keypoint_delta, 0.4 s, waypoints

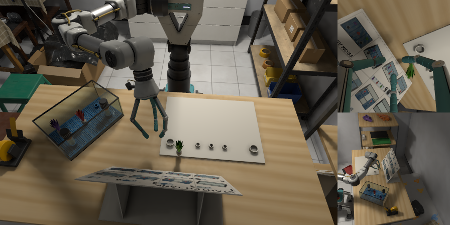R -62 648 415, 12 89 -43, 91 7 41, 44, tips 0 -28 200, 25 14 199, -25 14 200. Base. Camera 795, -1 79 62, 100 2 0

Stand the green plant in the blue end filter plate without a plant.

R575503471530522542529489508t500500500i500500500m500500500 B500500500
